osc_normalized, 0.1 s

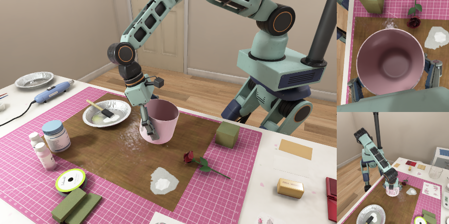R 552 141 74, -32 14 -94, 42 91 -1, 124. Camera 679 741 553, -22 -79 -57, -96 29 -4

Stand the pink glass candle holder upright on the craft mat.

[0.000, 0.000, -0.008, 0.033, 0.078, 0.001, -0.62]
